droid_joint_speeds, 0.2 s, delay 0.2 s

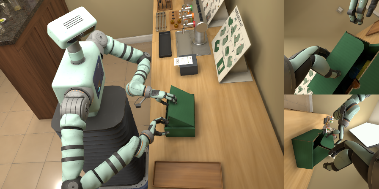R joints -2 65 -14 130 103 -22 -90, 404 -202 145, 80 26 -54, -10 95 31, 30, tips 12 18 105, 18 61 106, 4 61 105. L joints 52 22 -74 121 13 -112 107, 429 -42 136, 61 -5 -79, -75 28 -59, 44, tips 12 -12 105, 18 -70 105, 3 -67 105. Torso joints 257. Base. Camera 490 -917 1116, -15 69 -71, 98 4 -18

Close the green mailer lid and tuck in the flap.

[0.00, 0.00, 0.00, 0.00, -0.01, 0.00, 0.01, 0.63, 0.000, 0.000, 0.000, 0.000, 0.000, 0.000, 0.000, 0.000, 0.000, -0.05, 0.00, -0.31, -0.15, -0.58, 0.03, 0.21, 0.67, 0.000, 0.000, 0.000, 0.000, 0.005, 0.000, 0.000, 0.005, 0.001, 0.000, 0.000, 0.000, 0.00]
